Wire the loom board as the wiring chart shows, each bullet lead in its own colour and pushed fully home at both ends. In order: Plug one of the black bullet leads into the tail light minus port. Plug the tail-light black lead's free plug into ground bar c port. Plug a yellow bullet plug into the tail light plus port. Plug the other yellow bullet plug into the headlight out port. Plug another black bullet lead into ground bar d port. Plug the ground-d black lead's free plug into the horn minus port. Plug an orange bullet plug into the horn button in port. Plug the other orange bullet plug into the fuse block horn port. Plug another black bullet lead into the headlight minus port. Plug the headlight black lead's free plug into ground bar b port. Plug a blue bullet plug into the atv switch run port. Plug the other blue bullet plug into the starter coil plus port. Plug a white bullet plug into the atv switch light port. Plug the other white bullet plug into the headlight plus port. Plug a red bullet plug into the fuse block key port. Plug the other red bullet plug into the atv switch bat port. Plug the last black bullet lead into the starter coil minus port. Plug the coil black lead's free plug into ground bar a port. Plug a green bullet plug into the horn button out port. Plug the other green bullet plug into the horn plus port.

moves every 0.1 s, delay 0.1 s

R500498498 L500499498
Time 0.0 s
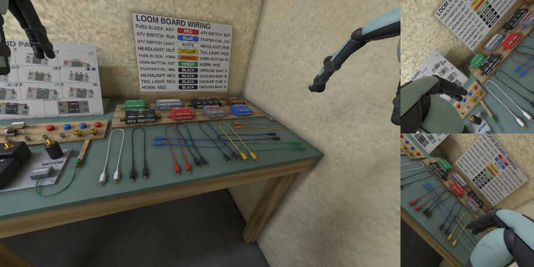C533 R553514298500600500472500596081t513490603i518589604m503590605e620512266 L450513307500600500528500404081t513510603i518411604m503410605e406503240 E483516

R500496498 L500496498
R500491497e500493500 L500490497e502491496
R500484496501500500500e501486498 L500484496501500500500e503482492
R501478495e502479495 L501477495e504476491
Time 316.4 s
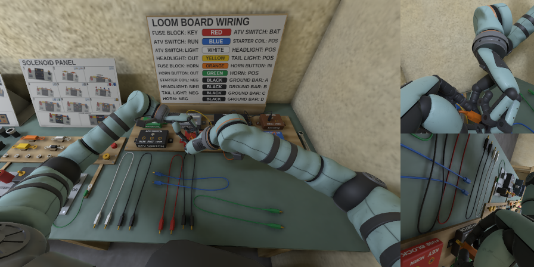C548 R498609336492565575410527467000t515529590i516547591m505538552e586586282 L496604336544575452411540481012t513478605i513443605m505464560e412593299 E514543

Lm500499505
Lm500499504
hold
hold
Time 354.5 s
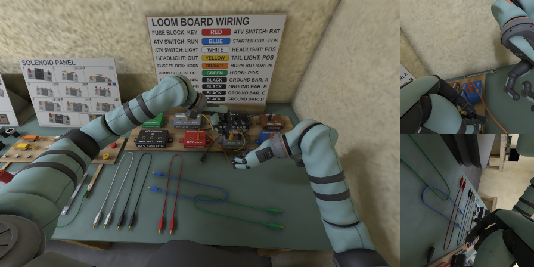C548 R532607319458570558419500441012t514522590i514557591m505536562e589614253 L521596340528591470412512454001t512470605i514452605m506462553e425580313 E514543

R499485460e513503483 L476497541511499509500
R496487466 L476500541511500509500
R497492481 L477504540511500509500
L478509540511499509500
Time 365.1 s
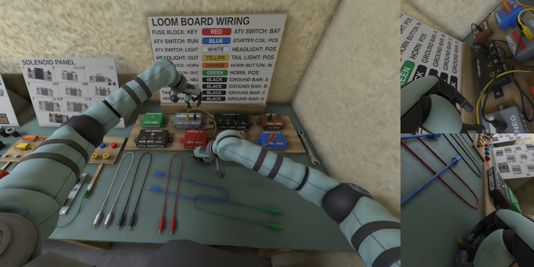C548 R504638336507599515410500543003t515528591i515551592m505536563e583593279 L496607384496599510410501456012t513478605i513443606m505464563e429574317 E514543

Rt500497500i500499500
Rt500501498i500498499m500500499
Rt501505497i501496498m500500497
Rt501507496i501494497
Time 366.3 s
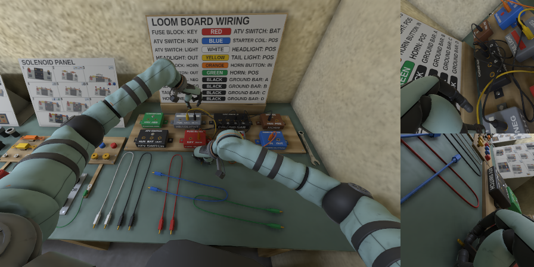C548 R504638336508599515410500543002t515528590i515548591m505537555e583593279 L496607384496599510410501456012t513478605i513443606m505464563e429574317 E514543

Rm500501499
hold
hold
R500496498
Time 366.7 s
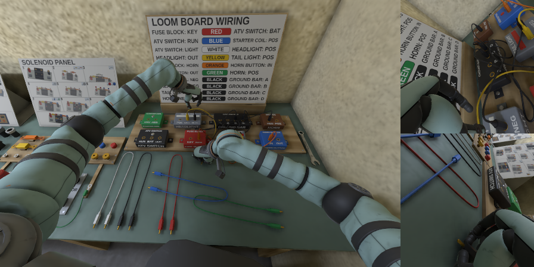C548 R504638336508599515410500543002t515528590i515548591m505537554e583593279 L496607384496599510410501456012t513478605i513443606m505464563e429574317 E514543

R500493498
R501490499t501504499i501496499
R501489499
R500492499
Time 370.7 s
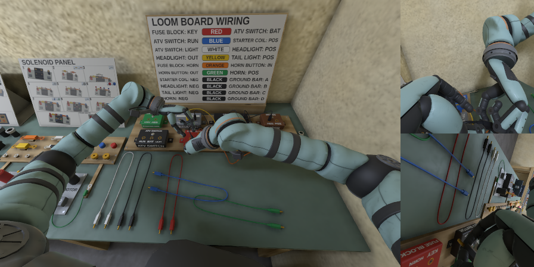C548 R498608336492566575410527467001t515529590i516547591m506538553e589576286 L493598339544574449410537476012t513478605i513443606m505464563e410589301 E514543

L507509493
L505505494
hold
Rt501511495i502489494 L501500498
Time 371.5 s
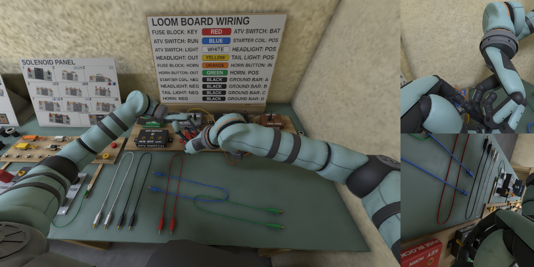C548 R498608336492566575410527467000t515529590i516547591m506538553e589576286 L496604337545573448411536473012t513478605i513443606m505464562e410592299 E514543

Rt502513493i503487491m500501498 L501498498t500494500i501506500
Rt501509496i502491495 L501497497
Rt501508497 L501497496i500506500
Rm500500501 Lt499494500i500506500
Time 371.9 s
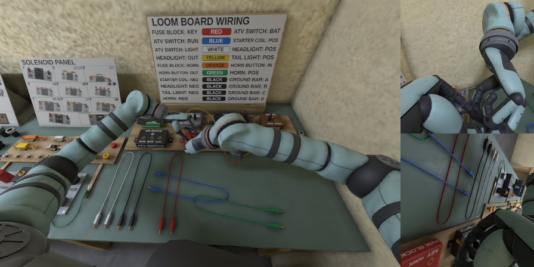C548 R498608336492566575410527467001t515529590i516547591m506538552e589576286 L496603337545573448411536473007t513475605i513447606m505464562e410592299 E514543

Rt501509496 Lt499495500i500506500
Lt500494500
Lt500494498i501508498
Rt502511494i500490493 Lt501488496i502513496m500500498
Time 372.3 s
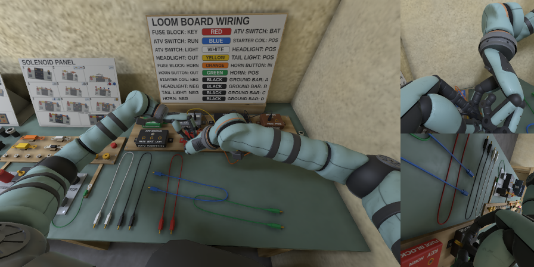C548 R498608336492566575410527467001t515529591i518547591m505538553e589576286 L496603336545573448411536473002t512471606i513450607m505464562e410592299 E514543

Rt502513493i500488492 Lt501483494i503518494m500500497
Rt502512494i501489493
R501498499t502513494 Lm500500497
Rt502515493i503487492
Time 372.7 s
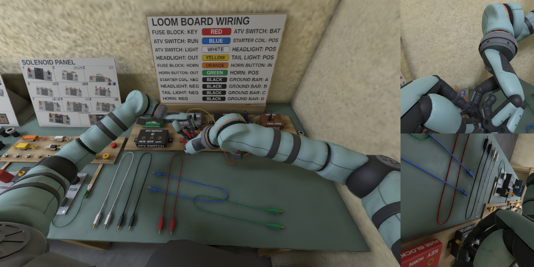C548 R498608336492566575410527467001t515529590i516547591m505538553e589576286 L496603336545573448411536473000t513469605i513451607m505464560e410592299 E514543

Rt502517491i503485490 Lm500500497
Rt503518490i504484489
Rt503519489i504483488
Lm500500498
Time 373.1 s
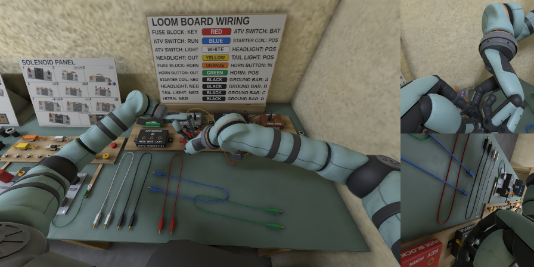C548 R498608336492566575410527467001t515530590i516547591m505538553e589576286 L496603336545573448411536473000t512469605i513451607m505463557e410592299 E514543

hold
Rt501510495i502490495
Rt500499500i500499500 Lt502485495m500500498
Ri500501500
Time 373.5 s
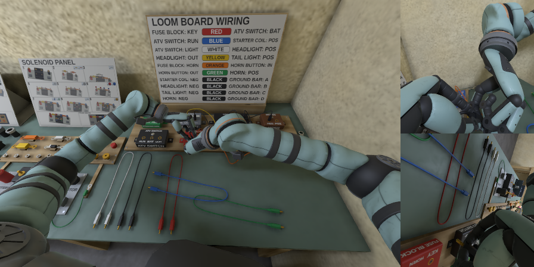C548 R498608336492566575410527467000t515530590i516547591m505538553e589576286 L496603336545573448411536473000t512469605i513451607m505463555e410592299 E514543

Rt500498500i500501499
Rt500498500i500501499
Rt500497499i500502499 Lm500499499
Rt499493501i499508500m500499504
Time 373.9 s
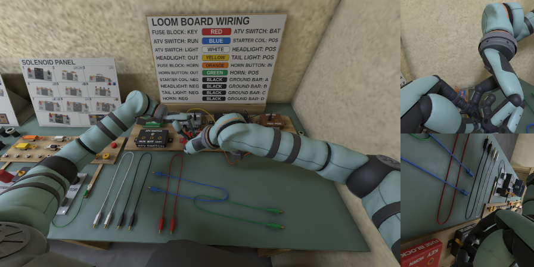C548 R498608336492566575410527467004t515527591i515550591m505538553e589576286 L496603336545573448411536473000t512469605i513451607m505463553e410592299 E514543

Rt499495500i499509500m500498506
Rt499497500i499507500m500498506
Ri500502500m500499506
Ri500499500m500500504
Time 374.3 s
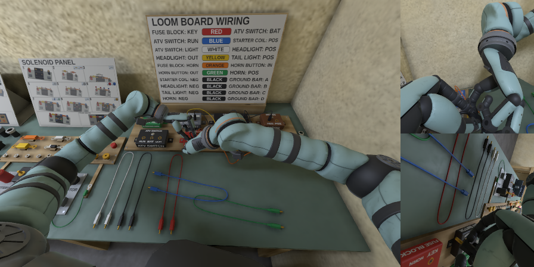C548 R498608336492566575410527467013t515522591i514558591m505536558e589576286 L496603336545573448411536473000t512470605i513451607m505462553e410592298 E514543

hold
hold
Rm500500501
R502498495 L501494501501499502500
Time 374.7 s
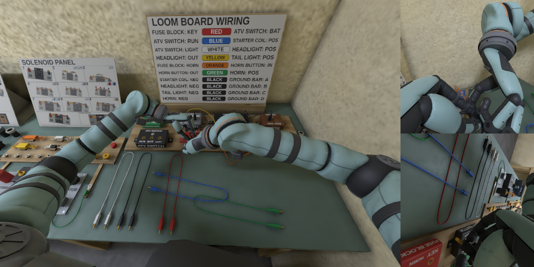C548 R498608336492566575410527467012t514522590i514557591m505536561e589576286 L496603336545573448411536473000t512470605i513451607m505462553e410592299 E514543

R504498490m500501501 L502487506503497504500
R506496482m500500501e508505494 L505483512506495507500
R507494475 L510483516509493510500
R507492469 L515485520510492512500
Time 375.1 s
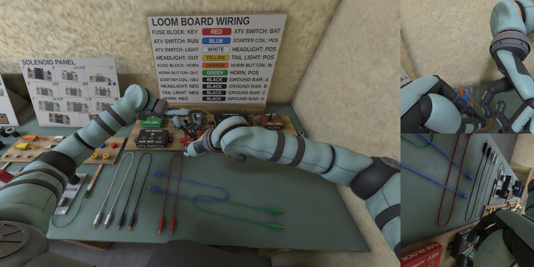C548 R499608332492566575410527467012t514522590i514557591m505537562e591577284 L497599340542578454410532470000t512470605i513451607m505462553e410588301 E514543

R506490463 L520487524510492512500e518484520
R505487460 L524491527510492512500
R502485461 L527494529510491512500
R501487470 L529496530511491512500
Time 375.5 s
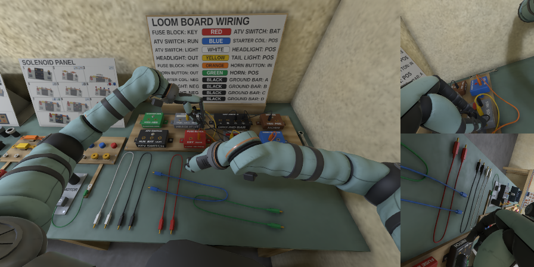C548 R501604317492565575410527467012t514522590i514557591m506536563e596577282 L504595351531590470409520464000t512470605i513451607m505462553e417580310 E514543

R501493485 L531500530511491512500
L532504530511491512500
L532507529511491512500
R500499499 L530510527511491512500
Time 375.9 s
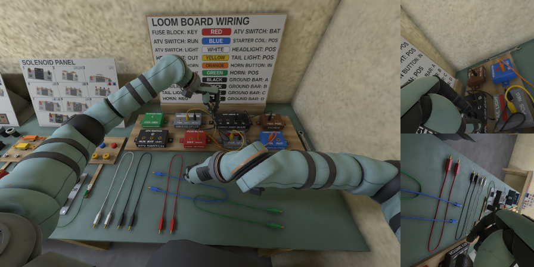C548 R502601309492566575410527467012t514522590i514557591m506536563e596576283 L517596366517598488412510454000t512470605i513451607m505462553e432573318 E514543

L528514524511492512500
L525518522510492511500
L522524519509493509500
L517527514507495506500
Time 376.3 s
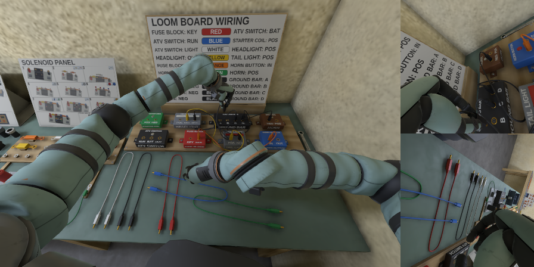C548 R501601309492566575410527467012t514522590i514557591m506536563e596576282 L528602378500600503417502444000t512470605i513451607m505462553e450569321 E514543

L510529508
L505522503501500501500
L501510500
hold
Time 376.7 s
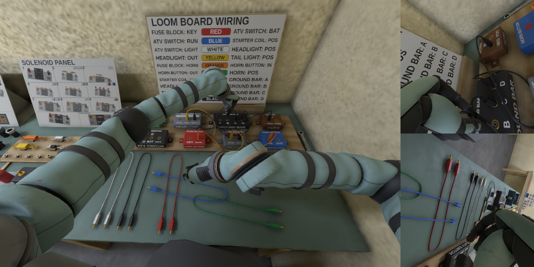C548 R501601309492566575410527467012t514522590i514557591m506536563e596576282 L533614383494599508419500441000t512470605i513451607m505462553e460571319 E514543

hold
L500499498
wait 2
R498498499
hold
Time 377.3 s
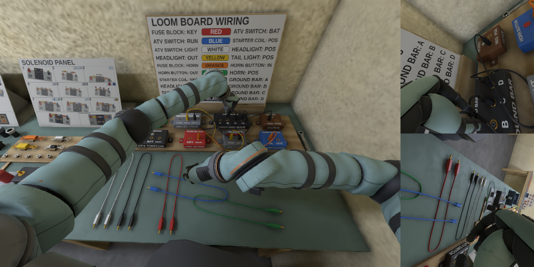C548 R501601309492566575410527467012t514522590i514557591m506536563e596576282 L533615383494599509419500441000t512470605i513451607m505462553e460572319 E514543

R499499499
hold
hold
L499497500496500496500
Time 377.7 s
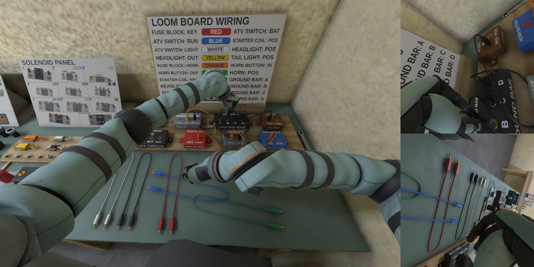C548 R501601309492566575410527467012t514522590i514557591m506536563e596576283 L533615383494599509419500441000t512470605i513451607m505462553e460572319 E514543

L498495500492500492500
L497495500490500490500
L497496501491500491500
L498499500494500494500
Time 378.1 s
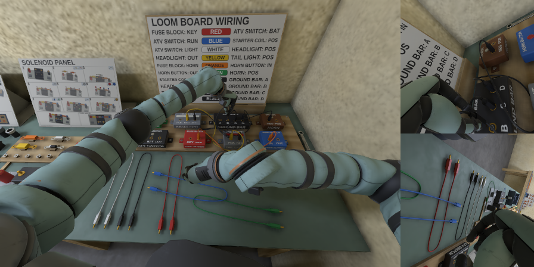C548 R501601309492566575410527467012t514522590i514557591m506536563e596576283 L533614383505600497419503441000t512470605i513451607m505462553e460572319 E514543

L499501498
L500501498
hold
hold
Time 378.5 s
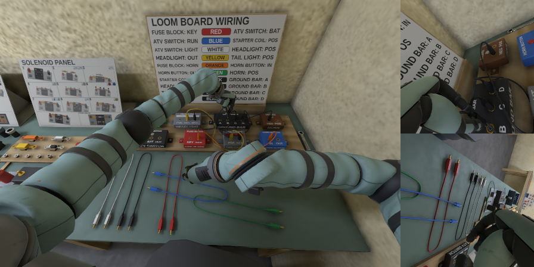C548 R501601309492566575410527467012t514522590i514557591m506536563e596576283 L533614383509599493419503441000t512470605i513451607m505462553e460573319 E514543

hold
hold
hold
L498497498
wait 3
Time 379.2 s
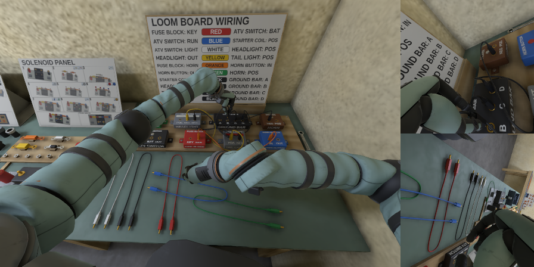C548 R501601309492566575410527467012t514522590i514557591m506536563e596576283 L532614383509599493419503441000t512470605i513451607m505462553e460573319 E514543

L500502498
L500505498
L500505498
L499503498
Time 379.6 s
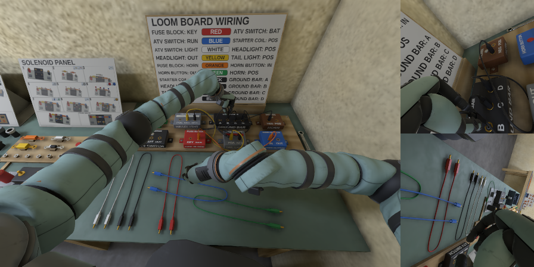C548 R501601309492566575410527467012t514522590i514557591m506536563e596576283 L532616383509599493419503441000t512470605i513451607m505462553e460573319 E514543

L499503498
L499503499
L500504499
L500503498
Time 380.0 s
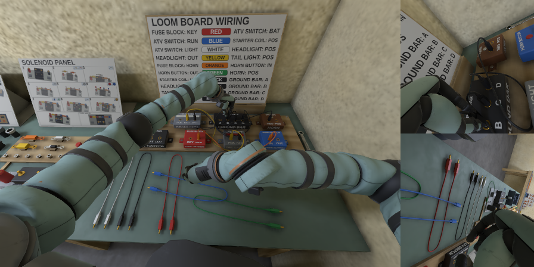C548 R501601309492566575410527467012t514522590i514557591m506536563e596576283 L532618383509599493419503441000t512470605i513451607m505462553e461574318 E514543

L499502498
hold
hold
L500503499t503481493i503518493
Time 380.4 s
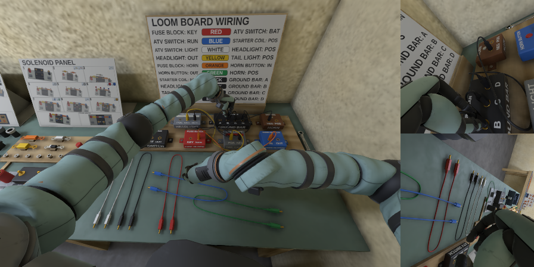C548 R501601309492566575410527467012t514522590i514557591m506536563e596576283 L532619383509599493419504441000t512470605i513451607m505462553e461574318 E514543

L500504499t504479492i504521492
L499503498i504521491
hold
Lt503479492
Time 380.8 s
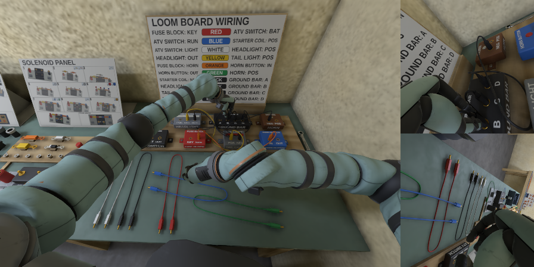C548 R501601310492566575410527467012t514522590i514557591m506536563e596576283 L532619384509599493419504441000t513469605i513452607m505462553e462575318 E514543

hold
Lt503476490i505525488
L500504499t504468483i507533481
L500506499t504467482i507534480
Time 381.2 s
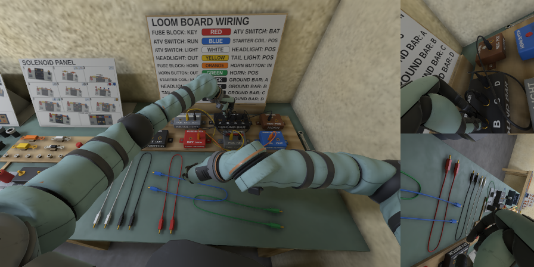C548 R501601310492566575410527467012t514522590i514557591m506536563e596576283 L532619384509599493419504441000t513469605i513452606m505462553e461575318 E514543

L500508498
L499511498i507534480
L499510498
L499508498
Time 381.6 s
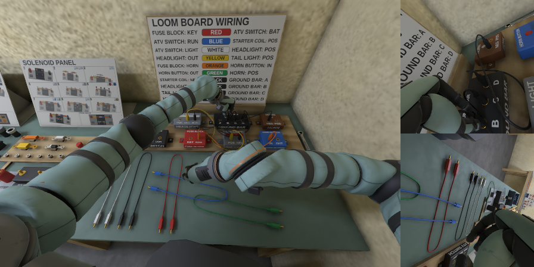C548 R501601310492566575410527467012t514522590i514557591m506536563e596576284 L533621384510599494419504441000t510468604i514452606m505462553e463575319 E514543

L499502499
L499497500
L500497500
L499496498
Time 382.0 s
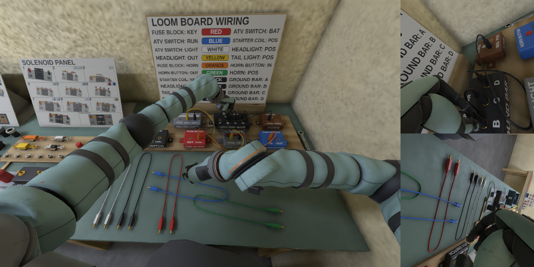C548 R501601310492566575410527467012t514522590i514557591m506536563e596576283 L533620384509599493419503441000t510469604i514452606m505462553e462575318 E514543

L499496497
hold
hold
L499500498t509464480i508537477
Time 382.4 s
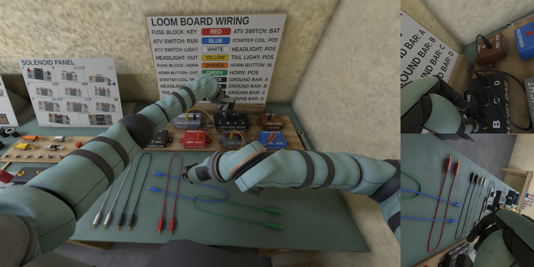C548 R501601309492566575410527467012t514522590i514557591m506536563e595576283 L533620383509599493419503441000t509469604i514452606m505462553e462575318 E514543

L500503497t509462477i508539473
L499507496
L499511497t510462477i509539473
L499510498i508538473
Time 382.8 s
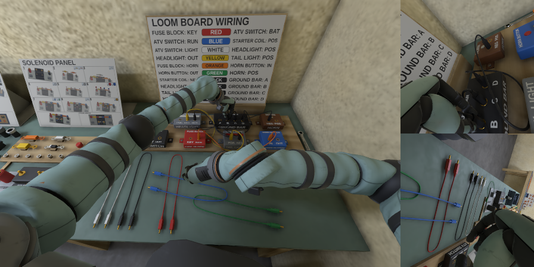C548 R501601310492566575410527467012t514522590i514557591m505536563e596576283 L533621383510599494419504441000t503467603i515455606m505462553e462575318 E514543

Lt518467481i507533475
L493497502t517481489i506527479
L496489499t510488493i501503498
L498489497t508490494i499498503
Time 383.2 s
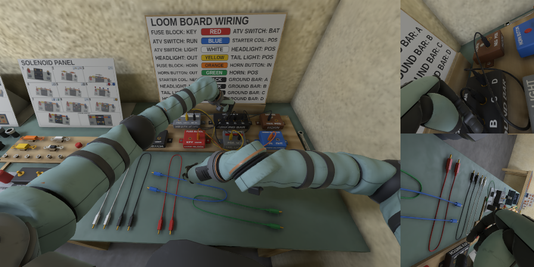C548 R501601309492566575410526467012t514522590i514557591m506536563e595576282 L533622383509599493419503441000t509445593i520484588m505461552e462576317 E514543

L500491497t506493496i499497503
Lt505491494i500501500
Li500501499
hold
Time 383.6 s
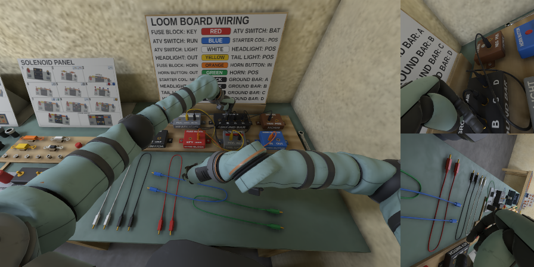C548 R501601309492566575410527467012t514522590i514557591m506536563e595576282 L532621383509599493419503441000t511445594i519482590m505460553e461575317 E514543

Li500502498
hold
Lt503491494i500501500m501501500
L500495498t501499499i498493505m501502502
L500497498t502517508i495477513m501504505
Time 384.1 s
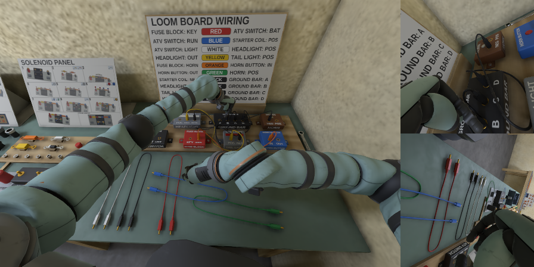C548 R501601309492566575410527467012t514522590i514557591m506536563e595576282 L533621383509599493419503441000t511444594i519483590m505460553e462575317 E514543

L499497498t501529510i494467514m500504509
L499497498501500501500t501532511i494464515m500504507
R500499499 L499499497503500504500t503535509i493457514m500501507
L499501497505500506500t506534508i493457510m500501503
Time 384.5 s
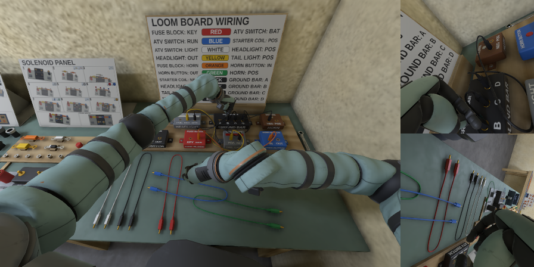C548 R501601309492566575410527467012t514522590i514557591m506536563e596576283 L533619384509599494419504441000t508454597i517473595m505464559e462575318 E514543

L499504498507500508500t508535507i493455509m500499502
L501506499507500508500t507515503i494456506
Lt501496500i494458504
L503507505500499502500t499488499i495460503
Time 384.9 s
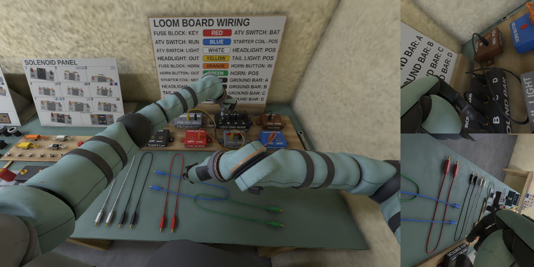C547 R501601310492565575410527467012t514522590i514557591m506536563e597576285 L533618384499600504419502442014t514487605i515457601m505463562e462575321 E514543

L502506506i495462502
Li494460502
L500501501500500500500i498492500
Li499501500m500500501
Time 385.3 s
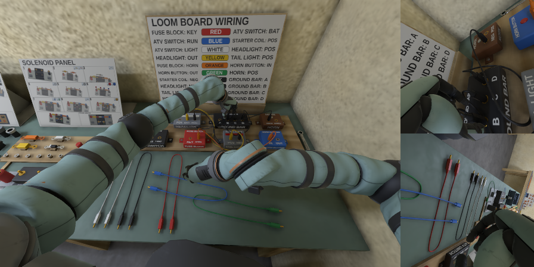C548 R501601310492566575410526467012t514522590i514557591m506536563e596576283 L533620383497600504419500441019t513476605i511426606m505463562e461575318 E514543

Li499507501
Li500511500
Li501513500
Li502514499
